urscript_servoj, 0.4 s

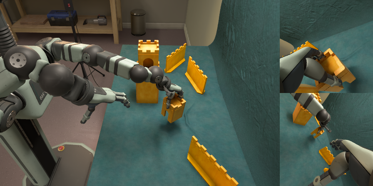R joints 160 49 55 97 65 -41 -73, 459 -240 380, -1 1 -100, 77 64 0, 81, tips 13 -26 94, 18 104 95, 3 105 96, -10 106 92. L joints 107 -22 23 26 56 -35 16, 696 45 159, 8 -15 -98, -77 -64 3, 71, tips 13 2 105, 18 -82 106, 3 -80 105, -10 -80 102. Torso joints 642. Camera 601 -641 822, -7 74 -66, 100 8 -1
servoj([2.7894, 0.8628, 0.9571, 1.6862, 1.1317, -0.7072, -1.2666]) # right
rq_move(0) # right
set_thumb([0.013, -0.026, 0.094]) # right
set_index([0.018, 0.104, 0.095]) # right
set_middle([0.003, 0.105, 0.096]) # right
set_ring([-0.010, 0.106, 0.092]) # right
servoj([1.8662, -0.3798, 0.3929, 0.4574, 0.9706, -0.6154, 0.2739]) # left
rq_move(31) # left
set_thumb([0.013, 0.002, 0.105]) # left
set_index([0.018, -0.082, 0.106]) # left
set_middle([0.003, -0.080, 0.105]) # left
set_ring([-0.010, -0.080, 0.102]) # left
set_torso([0.642])

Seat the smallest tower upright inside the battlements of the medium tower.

servoj([2.7900, 0.8641, 0.9575, 1.6885, 1.1318, -0.7063, -1.2655]) # right
set_middle([0.003, 0.106, 0.095]) # right
set_ring([-0.011, 0.106, 0.092]) # right
servoj([2.0453, -0.3297, 0.4322, 0.5785, 0.9899, -0.6689, 0.2290]) # left
rq_move(79) # left
set_thumb([0.011, -0.027, 0.105]) # left
set_index([0.018, -0.069, 0.109]) # left
set_middle([0.004, -0.070, 0.104]) # left
set_ring([-0.010, -0.075, 0.102]) # left
